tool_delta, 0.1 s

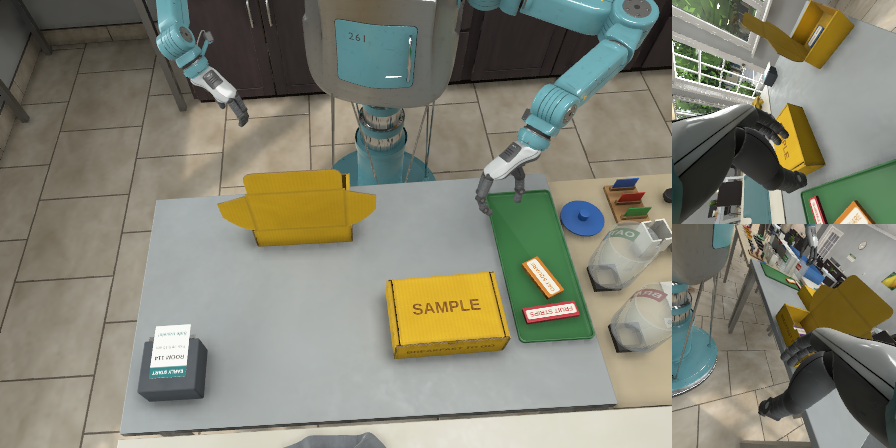R -323 1027 1004, 6 100 6, 74 0 -68, 69, tips 15 5 125, 21 89 125, 4 89 125. L 303 970 658, 12 92 -39, 94 2 34, 58, tips 15 -10 125, 22 -83 126, 4 -83 125. Base. Camera 1950, -4 84 53, 100 5 0

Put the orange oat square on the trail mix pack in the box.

R500500500500500500501t500500500i500500500m500500500 L459531520497499496501t500500500i500500500m500500500 B500500500
